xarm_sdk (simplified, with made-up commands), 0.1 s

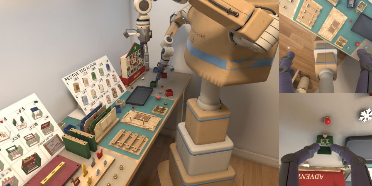R 182 -446 63, 25 -17 -95, 57 82 0, 22, tips 0 -20 145, 0 18 145. L 347 -11 380, 0 0 -100, 0 -100 0, 126, tips 0 75 146, 0 -74 147. Base. Camera 473 807 679, -10 -86 -49, -99 14 -5
right.set_servo_cartesian([181.9, -446.4, 62.6, 180.0, 17.5, 145.5])
right.set_gripper_position(147)
right.move_thumb(0.0, -20.3, 145.4)
right.move_index(0.0, 18.0, 145.3)
left.set_servo_cartesian([346.8, -10.8, 380.3, -180.0, 0.0, 0.0])
left.set_gripper_position(850)
left.move_thumb(0.0, 74.6, 146.0)
left.move_index(0.0, -74.0, 146.6)
base.move(0.0, 0.0, 0.0)

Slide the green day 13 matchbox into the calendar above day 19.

right.set_servo_cartesian([175.3, -439.0, 60.6, 179.6, 23.3, 145.3])
right.set_gripper_position(134)
right.move_thumb(0.0, -19.6, 145.8)
right.move_index(0.0, 16.0, 145.3)
left.set_servo_cartesian([347.1, -10.9, 380.3, -180.0, 0.0, 0.0])
